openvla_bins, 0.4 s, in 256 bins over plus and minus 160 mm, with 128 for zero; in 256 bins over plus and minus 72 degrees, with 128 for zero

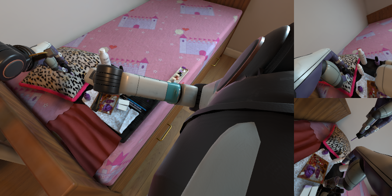R -188 -50 585, 8 20 98, -86 -49 17, 26, tips 15 16 122, 15 79 123, 6 36 87, -8 31 79, -18 32 70. L -304 -118 506, 16 32 94, 34 87 -35, 15, tips 16 -29 122, 24 -60 122, 7 -58 122, -8 -29 64, -17 -31 56. Camera 616, 0 -59 -81

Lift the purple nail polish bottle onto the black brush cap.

137 127 136 105 121 143 73 128 128 128 128 128 128 128 128 128 128 128 128 128 128 128 130 140 116 122 121 121 1 127 128 128 128 127 128 128 127 128 128 128 128 128 128 128
